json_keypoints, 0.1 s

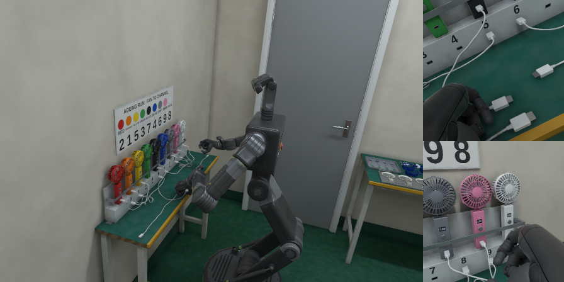R 435 -253 159, 67 33 -67, 66 -67 34, 9, tips 17 30 106, 18 64 108, 7 43 74, -10 41 66, -22 39 59. L 411 60 1, 0 -28 -96, -100 0 0, 12, tips 17 -28 107, 17 -66 108, 7 -43 74, -10 -41 66, -21 -39 59. Base. Camera -193 1557 1023, 27 -88 -38, -95 -32 7
{"right": {"points": [354.9, -292.9, 239.3, 425.9, -243.9, 154.6, 444.8, -263.1, 164.3], "thumb": [17.1, 29.9, 106.2], "index": [17.5, 64.0, 108.2], "middle": [6.7, 43.1, 73.7], "ring": [-9.7, 40.6, 66.1], "little": [-21.5, 39.4, 59.2]}, "left": {"points": [411.3, 93.5, 116.7, 394.7, 60.5, 1.4, 426.8, 60.4, 1.3], "thumb": [17.2, -27.6, 106.8], "index": [17.4, -66.1, 108.1], "middle": [6.5, -43.4, 74.2], "ring": [-9.9, -40.6, 65.6], "little": [-21.1, -38.8, 59.3]}, "base": [0.0, 0.0, 0.000]}

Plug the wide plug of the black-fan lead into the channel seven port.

{"right": {"points": [354.9, -292.8, 239.4, 425.8, -243.7, 154.7, 444.9, -263.1, 164.5], "index": [17.4, 63.7, 108.2], "middle": [6.7, 43.1, 73.9], "ring": [-9.7, 40.6, 66.2], "little": [-21.0, 38.9, 59.2]}, "left": {"points": [411.2, 84.6, 113.1, 394.5, 51.6, -2.2, 426.4, 51.2, -2.3], "thumb": [17.2, -27.5, 106.9], "index": [17.4, -65.9, 108.0], "middle": [6.5, -43.5, 74.3], "ring": [-10.0, -40.5, 65.5], "little": [-21.6, -38.8, 58.9]}, "base": [0.0, 0.1, 0.000]}
